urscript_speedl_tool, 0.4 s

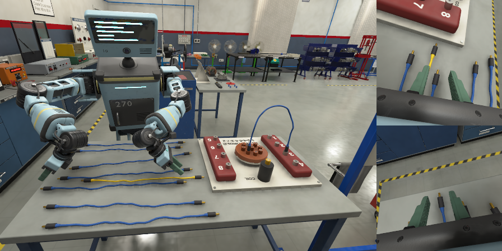R -556 521 599, -68 73 -6, -9 -1 100, 41. L -21 522 650, 66 74 8, 15 -3 -99, 40. Base. Camera 604, 1 44 90, 100 -3 0

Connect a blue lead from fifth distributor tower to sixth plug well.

speedl(in_tool([-0.031, -0.002, 0.047, 0.01, 0.30, 0.00]), a=5) # right
rq_move(161) # right
speedl(in_tool([-0.034, 0.003, 0.036, -0.02, 0.30, 0.10]), a=5) # left
rq_move(162) # left
set_base([0.000, 0.000, 0.000])
